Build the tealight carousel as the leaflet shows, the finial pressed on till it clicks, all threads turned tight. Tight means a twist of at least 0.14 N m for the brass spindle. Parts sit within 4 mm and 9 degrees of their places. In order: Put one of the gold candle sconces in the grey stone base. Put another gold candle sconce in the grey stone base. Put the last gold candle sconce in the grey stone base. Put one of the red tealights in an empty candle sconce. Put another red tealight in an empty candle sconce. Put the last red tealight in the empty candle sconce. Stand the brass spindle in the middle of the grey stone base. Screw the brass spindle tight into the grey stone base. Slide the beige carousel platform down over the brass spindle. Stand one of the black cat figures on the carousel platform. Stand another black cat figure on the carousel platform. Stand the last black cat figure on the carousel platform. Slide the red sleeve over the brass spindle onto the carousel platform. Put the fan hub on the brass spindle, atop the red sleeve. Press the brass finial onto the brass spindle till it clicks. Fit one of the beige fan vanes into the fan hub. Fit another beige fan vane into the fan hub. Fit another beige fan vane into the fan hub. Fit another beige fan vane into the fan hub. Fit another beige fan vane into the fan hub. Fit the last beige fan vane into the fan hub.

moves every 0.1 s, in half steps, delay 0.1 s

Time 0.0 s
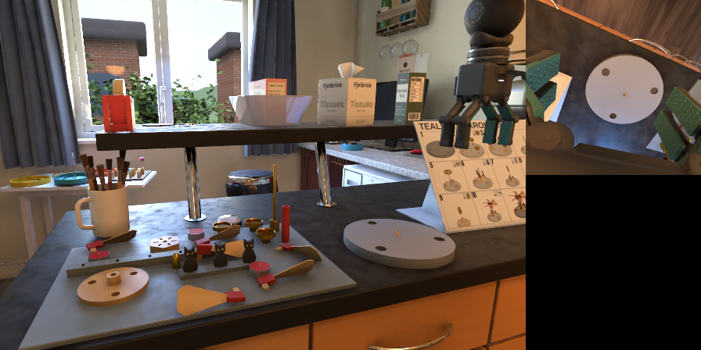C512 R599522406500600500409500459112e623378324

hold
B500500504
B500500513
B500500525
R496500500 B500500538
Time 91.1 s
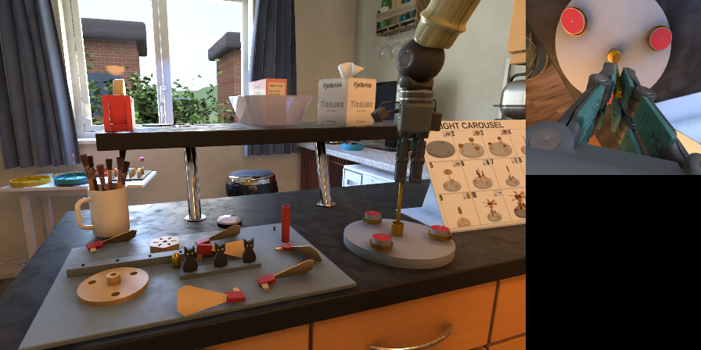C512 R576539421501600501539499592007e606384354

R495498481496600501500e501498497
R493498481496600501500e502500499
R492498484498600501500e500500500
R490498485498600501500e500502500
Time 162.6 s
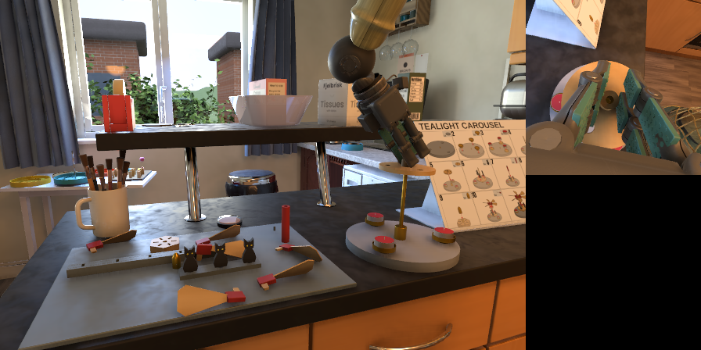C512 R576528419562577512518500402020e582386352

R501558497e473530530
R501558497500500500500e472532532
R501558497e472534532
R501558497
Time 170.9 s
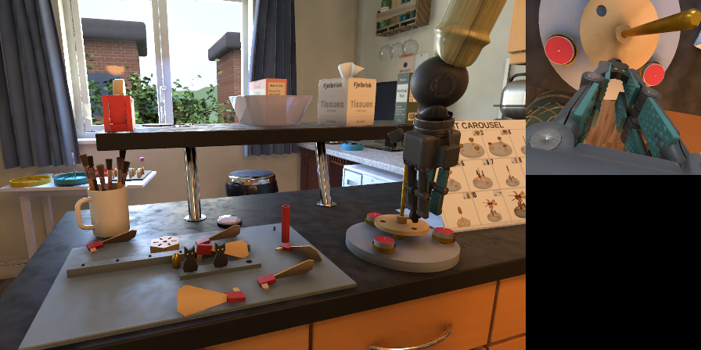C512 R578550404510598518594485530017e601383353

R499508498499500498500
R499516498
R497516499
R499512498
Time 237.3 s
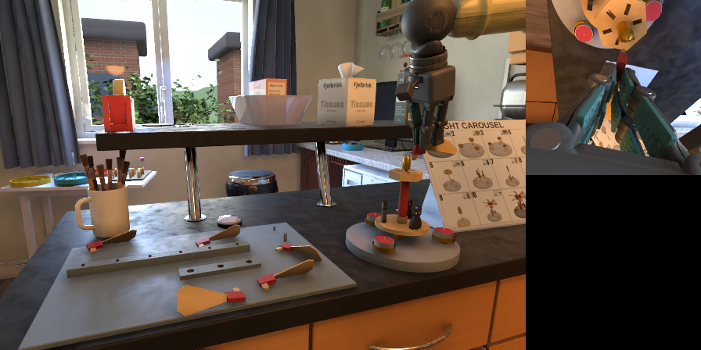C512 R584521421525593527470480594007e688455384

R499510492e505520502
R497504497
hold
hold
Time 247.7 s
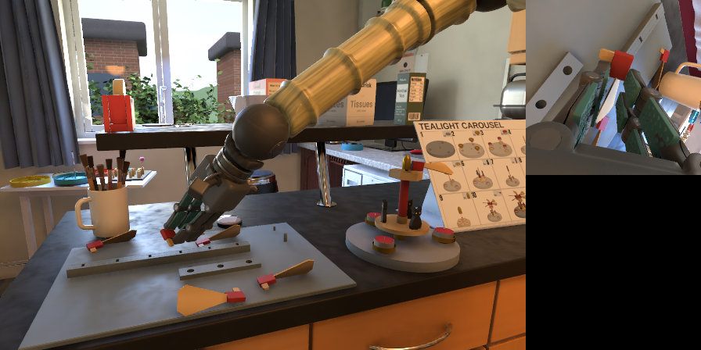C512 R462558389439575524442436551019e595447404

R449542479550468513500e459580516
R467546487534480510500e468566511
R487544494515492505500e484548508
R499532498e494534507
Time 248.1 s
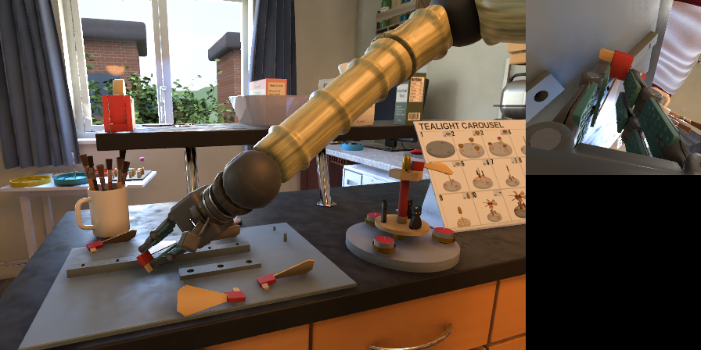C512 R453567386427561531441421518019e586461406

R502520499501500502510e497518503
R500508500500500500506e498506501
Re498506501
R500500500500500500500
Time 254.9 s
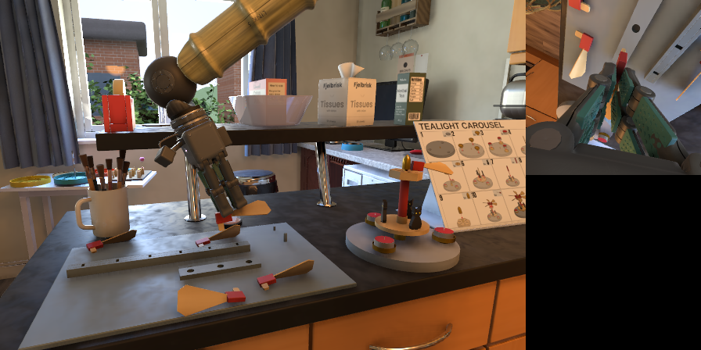C512 R487545394541591498467517593007e564426384

R613460525517582504500
R612460523516584502500
R614460522515584500500e609444483
R614460522513584499500e606446476
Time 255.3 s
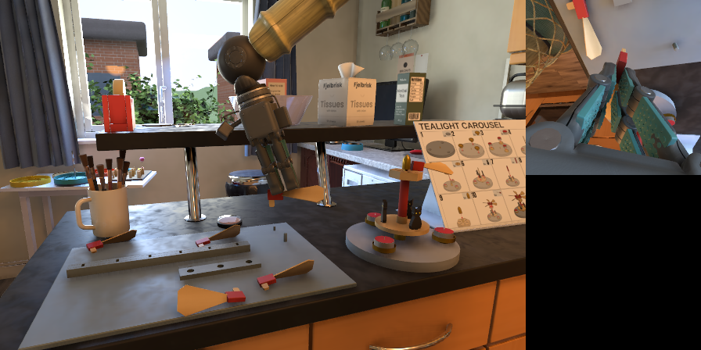C512 R511537398533594488528503596007e589413384

R614460522511584496500
R614460522508584493500
R612460523505584491500
R612460523505584490500e604476470
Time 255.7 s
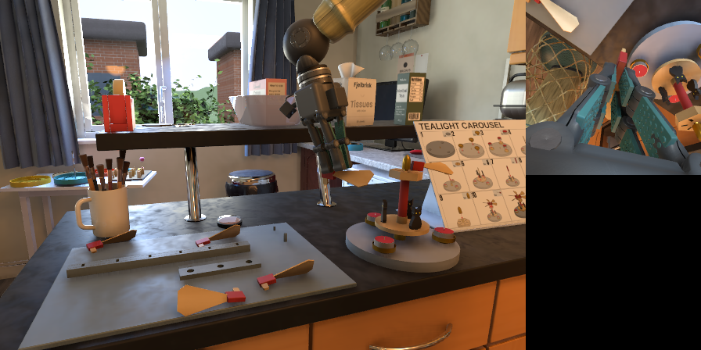C512 R536528403524594478579494561007e613403378

R611460521503582486500e630506488
R607464520500578485500e624514488
R593478519499566487500e581500477
R570492515499552487500e544490476
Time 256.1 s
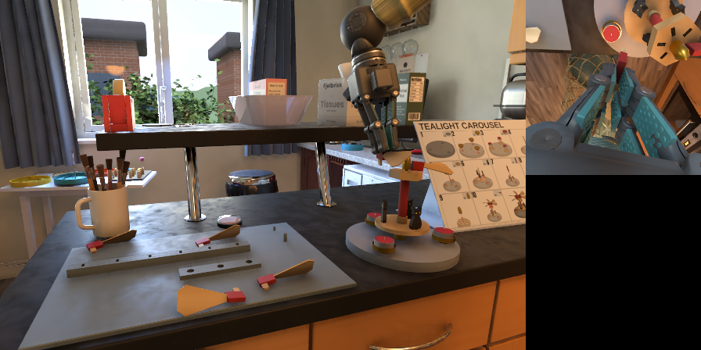C512 R560520408515594468599485504007e639402374

R536510505500530489500
R511524500
R502524499501502497500
R503514501
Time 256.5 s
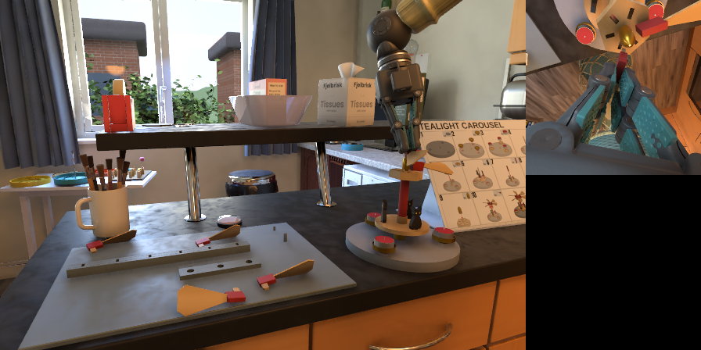C512 R570521410512593465596480480007e644401372

R503506501
hold
R497498497
hold
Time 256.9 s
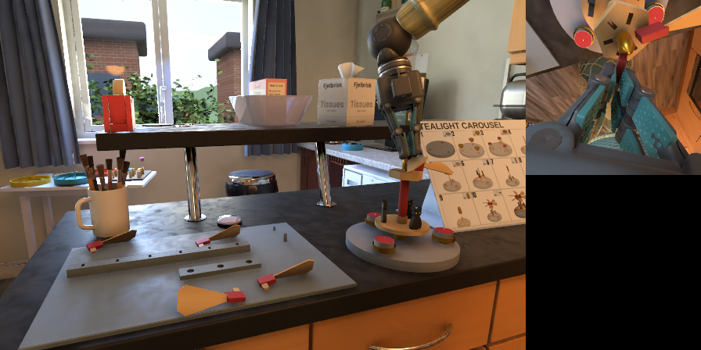C512 R570524410513593465596479479007e644402372

hold
hold
R502500499497500503500
R501500497496500506500
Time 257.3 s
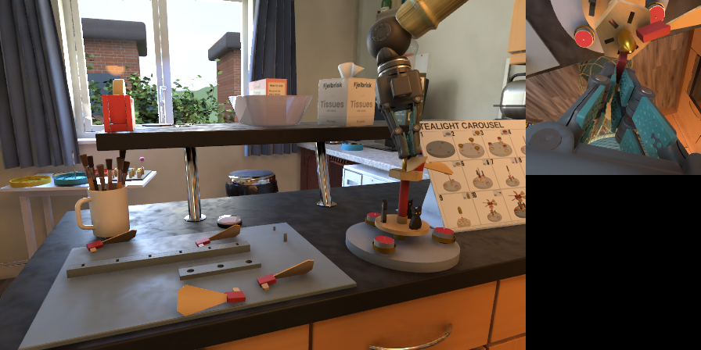C512 R570524410513593465596479479007e644402372

R501504497
R499508498
R495506498
R493502498501498502500
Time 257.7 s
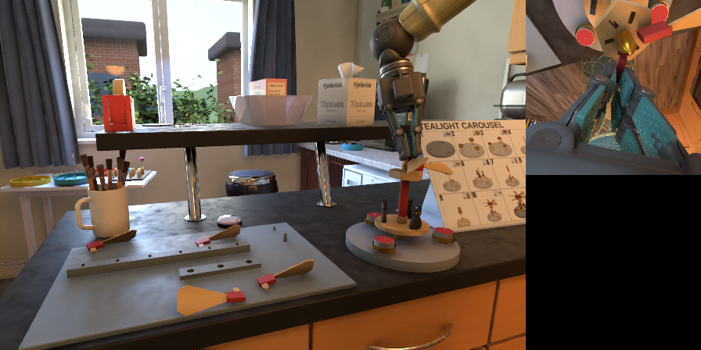C512 R570525410510592463596481480007e646404373

R502502499503500512500
R510502498504500522500
R516502498506500528500
R516504496506502528500
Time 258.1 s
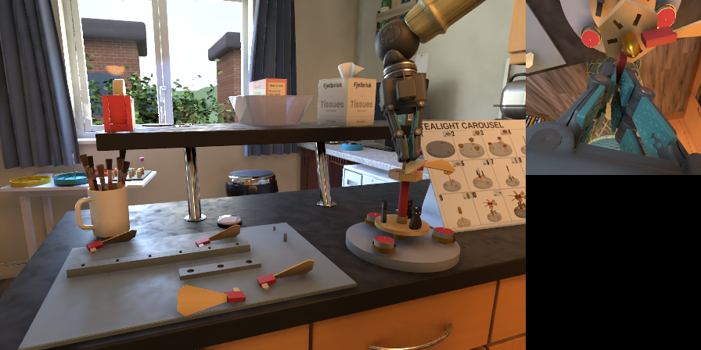C512 R570525410503594465597490480007e653406373

R507502495503502518500
hold
hold
hold
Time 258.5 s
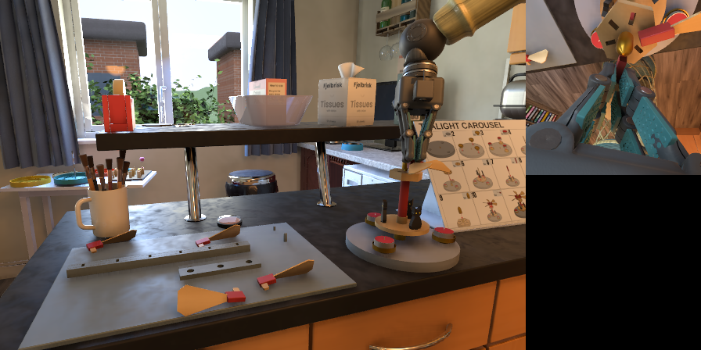C512 R573526409489594467598504479007e666411371

hold
hold
hold
R499498498
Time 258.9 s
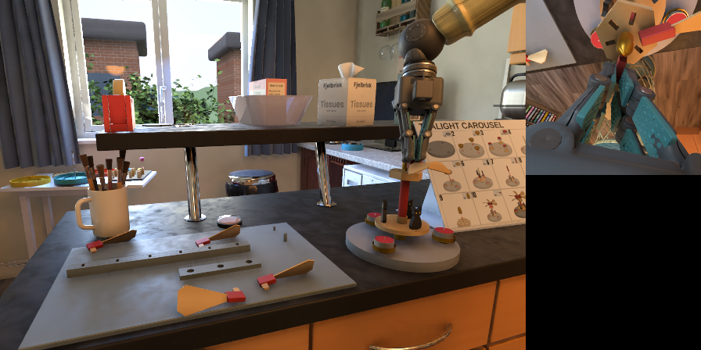C512 R573526409490594467598504479007e666411371

hold
hold
hold
R499504498
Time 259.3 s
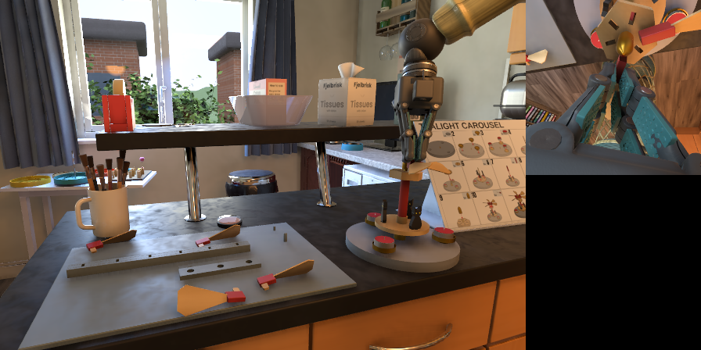C512 R573526409490594467598504479007e666411371

R499508498
R499508498
R500506500500500500510
R500504500500500500505
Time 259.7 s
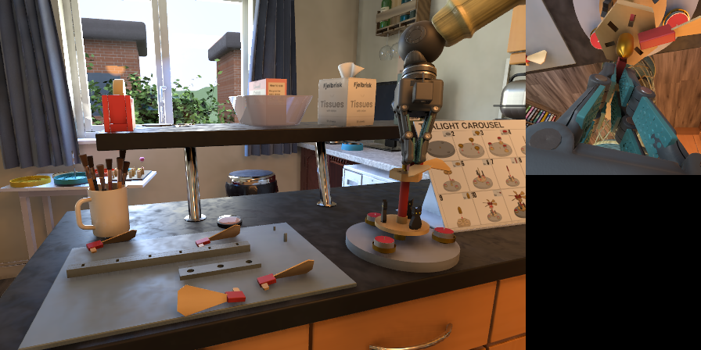C512 R572527409490594467598503479007e666411371

hold
hold
R499496498
R499478498
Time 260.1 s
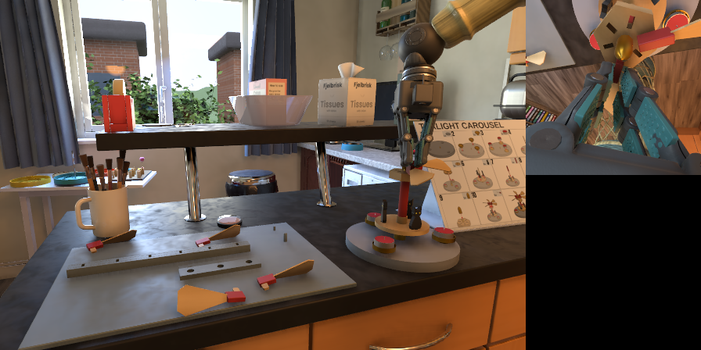C512 R573528409490594467598503479012e666412372

R496462495503496501500
R478462487507480502500
R454478477511460502500
R427516466516438502500
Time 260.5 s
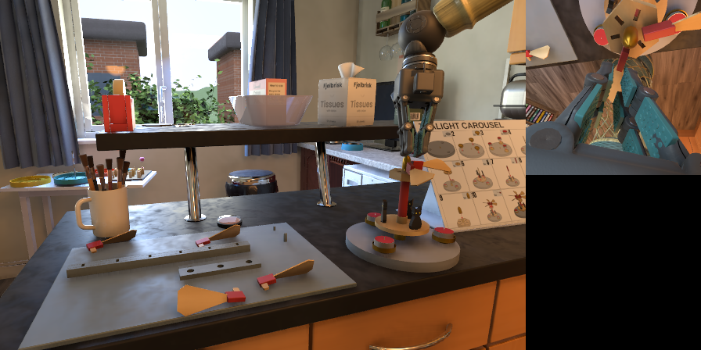C512 R571522408491595469599505486012e666409369

R407550461518424502500
R400564458517416500500e382498549
R401562455514414499540e369498543
R400562453511414496540
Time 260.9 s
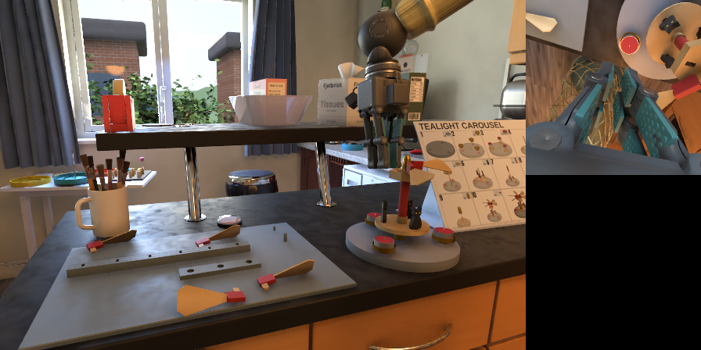C512 R553530401505598479592504539012e647409378

R400562453509414494540
R399564456505414491532
R402562457502414489500
R403562454499416486500
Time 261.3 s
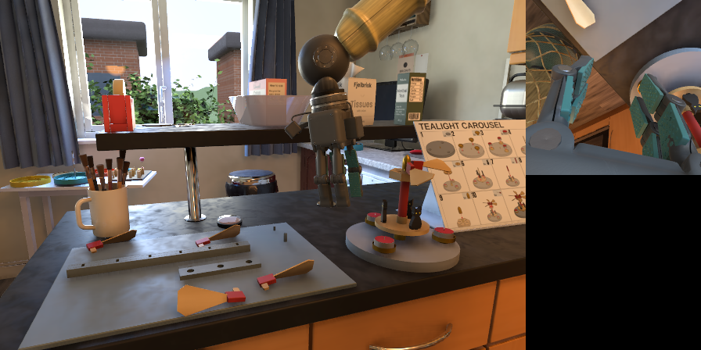C512 R532543391519598493549497587060e614411385

R408558457495420483500
R419552463493430483500e369538495
R435542472494444485500
R457528478496462491500
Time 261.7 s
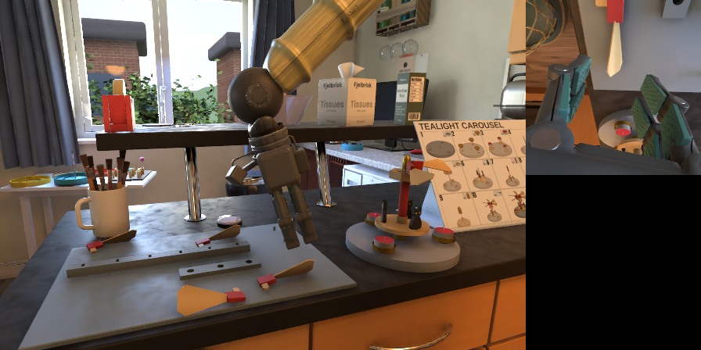C512 R512556382533594505491498600060e582419386

R473516487496478495500
R489508494497490499500
hold
R500498500500500500500
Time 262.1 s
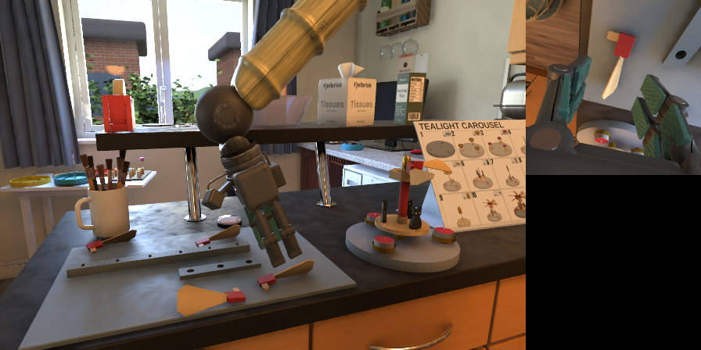C512 R505560379537593509471502596060e571424385

hold
R500502500500500500468
R500516500
R498528501503500501500
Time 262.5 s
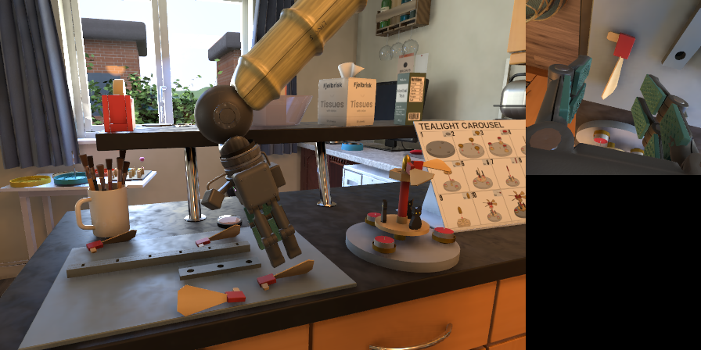C512 R505560379536593509471502596054e571424385

R498536501
R499538498
R500530500
R500520500
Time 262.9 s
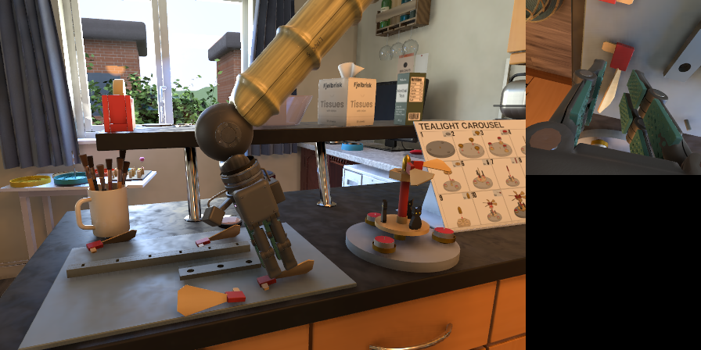C512 R505568379536593510471501596028e568427386

R502510499
hold
R499500498
R499500498500500500472
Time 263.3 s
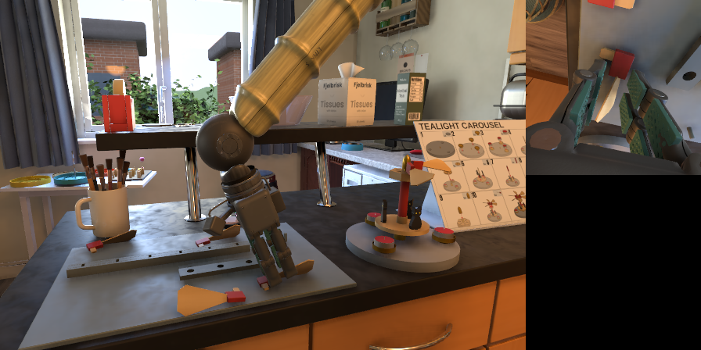C512 R505570379536593510471501596028e567429387

hold
hold
hold
hold
hold
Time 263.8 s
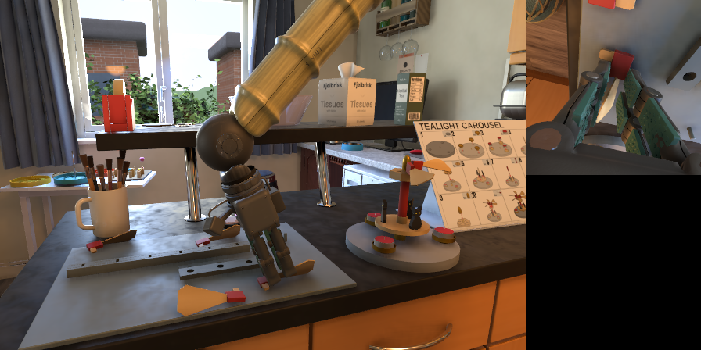C512 R505570379536593510471501596019e566429387

hold
hold
R498500501
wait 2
R500500500
hold
R500496500
R498480501
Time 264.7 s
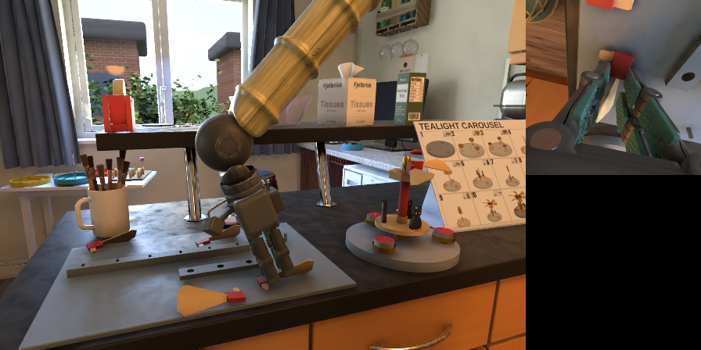C512 R505570379536593510471501596019e566429387

R494462500500496504500
R470454501501482519500
R444456505500468534500
R426464509504458543500
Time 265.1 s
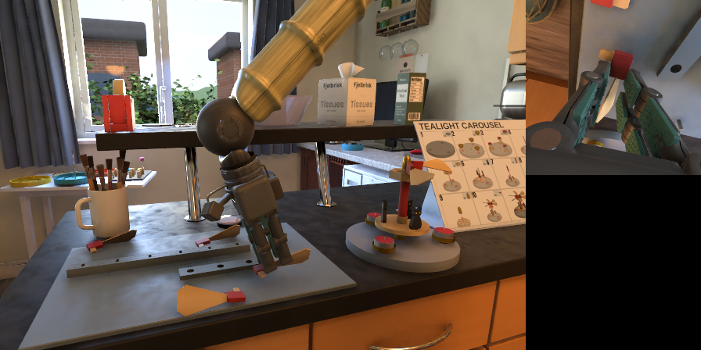C512 R502564380530595512465499594019e571425386

R416476511509452550500
R412484511514450552500
R414490510518450551500e515494500
R424498508519456544500e494492491
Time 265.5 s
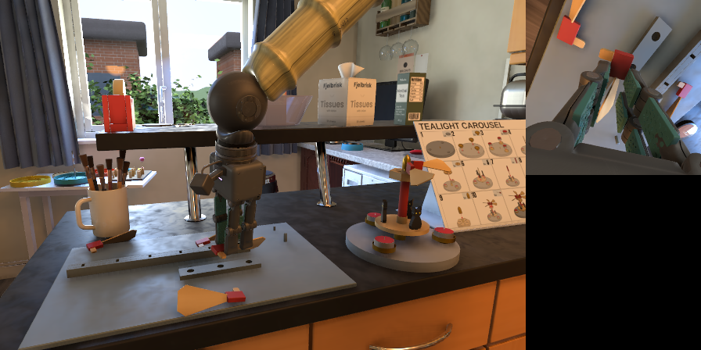C512 R484558382490597521440477577019e579423388

R433502505520462540500e496512506
R437506503523466536500e523564547
R440510506525468535500e537606572
R440514513526470535500e534618570
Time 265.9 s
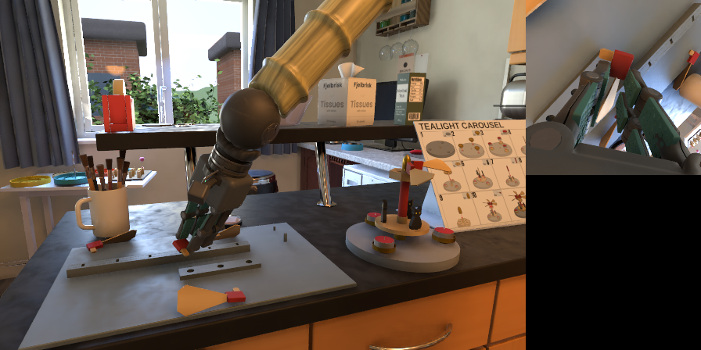C512 R469558384456585527431448551019e580427391

R441518508528472534500
R444528505530476533500
R456536502524482527500
R479540502512490515500
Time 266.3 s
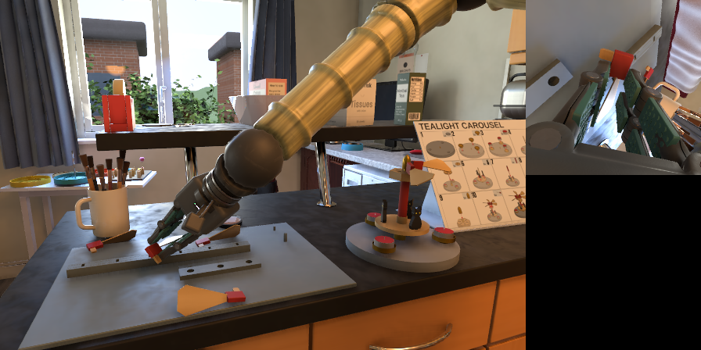C512 R456563386432566531439425524019e584451403

R496536501
R499522498
R499510498500500500510
R499506498500500500506
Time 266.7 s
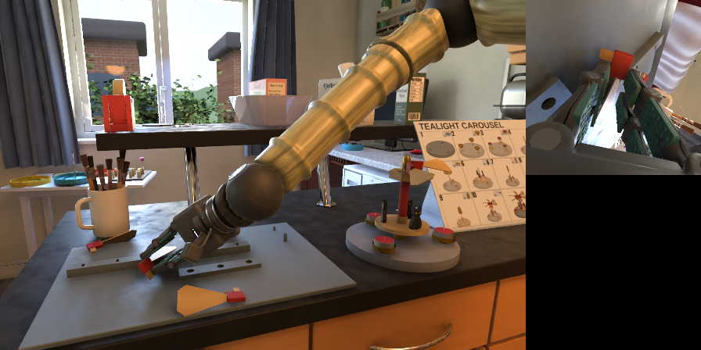C512 R453569386426560531443420517019e584462406

hold
R500500500
R506492498
R516480492
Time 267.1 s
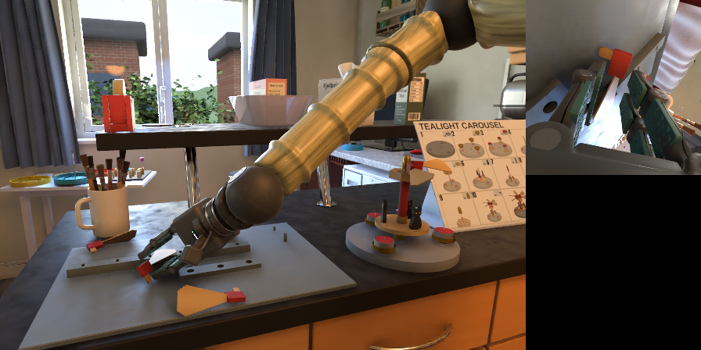C512 R453570386426559531443420517029e584463406

R522470489501500491521e512462493
R515464490502500473500e480420471
R503468490502502461500e439382444
R489482494502502456500e407372421
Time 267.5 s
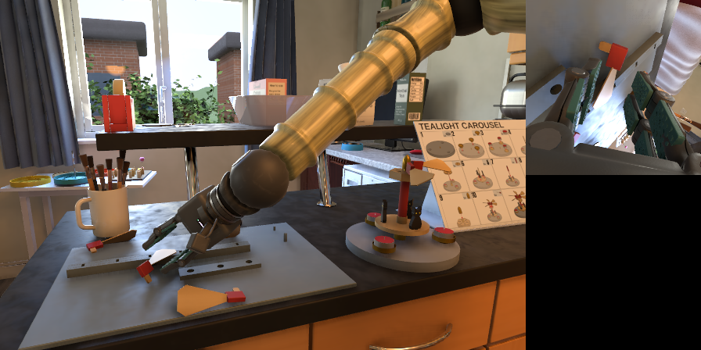C512 R457565385431565532436425517048e584454404

R480492499502500456500
R480494504503500458500
R481492505503502458500e410436417
R480492504501502459500e438486458
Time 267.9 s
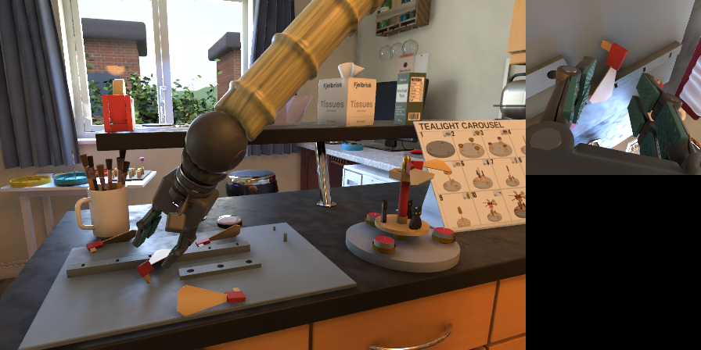C512 R454562385454583533416448515050e564429386

R480496504501500459500e450514481
R479498506501500452500e438526479
R472496505501500442500e417540468
R466494500500498434500
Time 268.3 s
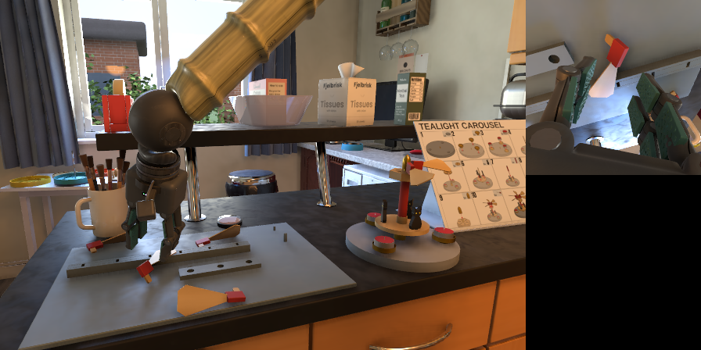C512 R451561386479592534405472515050e551430379

R466494500498498430500
R469494503498500434500
R474496504498500441500
R478496500498500451500
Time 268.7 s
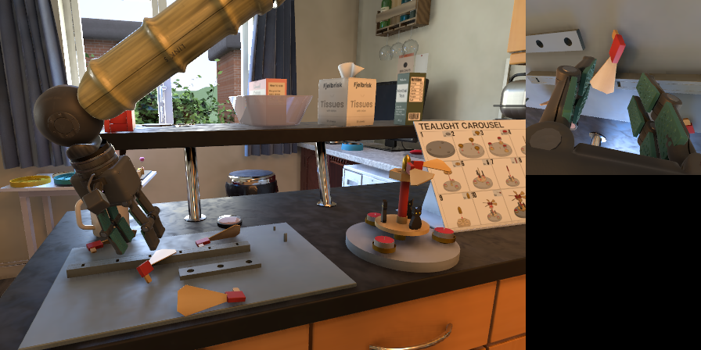C512 R443560386529590532404526514050e529444369

R487496499498500468500
R494498500500500483500
R499498503502500493500
hold
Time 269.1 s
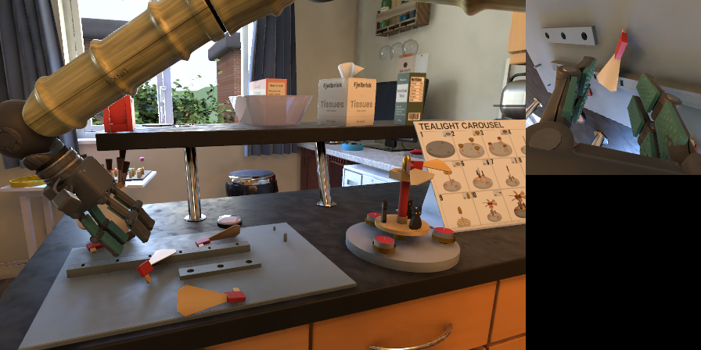C512 R440559386551581529414550513050e517456362

hold
hold
R506512498503500497466
R514526497502502493500
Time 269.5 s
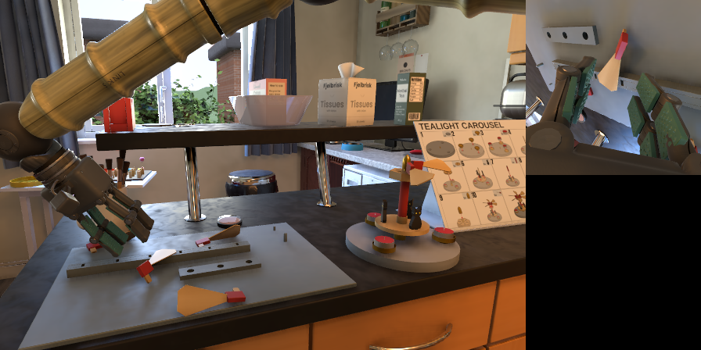C512 R440559386552580530415551513050e516456361

R517534495502502493500
R518534497
R518528497
R514518497
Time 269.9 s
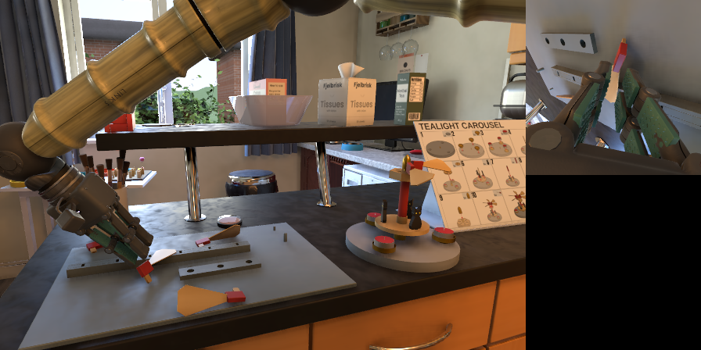C512 R443566386555577531417554514016e515460361

R506508498
R502504499
hold
R500500500500500500484
